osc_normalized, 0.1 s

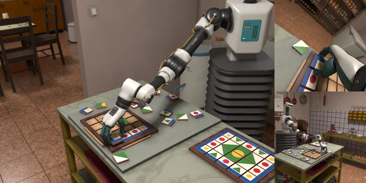R 523 -652 55, 0 0 -100, 64 -77 0, 46, tips 15 16 124, 23 77 126, 6 77 125, -10 42 56, -22 41 51. Base. Camera 1475 -466 751, -89 -8 -45, -7 100 -3

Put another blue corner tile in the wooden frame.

[0.000, 0.001, -0.010, 0.000, 0.000, 0.000, 0.35, 0.000, 0.000, 0.000, 0.000, 0.000, 0.000, 0.000, 0.000, 0.000, 0.000, 0.000, 0.000, 0.000, 0.000, 0.000, 0.000, 0.000, 0.000]
